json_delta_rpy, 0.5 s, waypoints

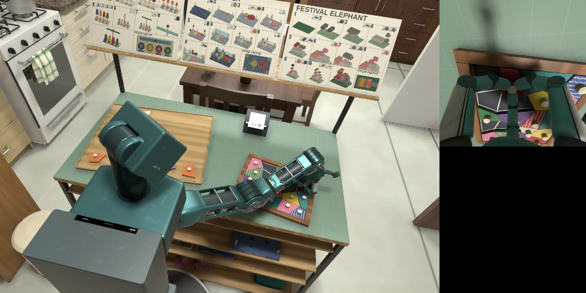R 492 -492 23, -1 0 -100, -83 55 1, 11, tips 0 -14 135, 11 6 136, -13 7 136. Base. Camera -291 -212 965, 70 9 -71, 20 -98 8

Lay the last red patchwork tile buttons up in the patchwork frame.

{"arm": {"position": {"x": 0.1, "y": 0.0, "z": -8.9}, "rotation": {"roll": -0.1, "pitch": 0.0, "yaw": 0.0}, "grip": 0.11, "thumb": {"thumb_x": 0.0, "thumb_y": -3.4, "thumb_z": 0.6}, "index": {"index_x": 2.5, "index_y": 1.6, "index_z": 0.5}, "middle": {"middle_x": -2.5, "middle_y": 1.6, "middle_z": 0.4}}, "base": {"forward": -0.1, "left": 0.0, "turn_left": 0.0}}
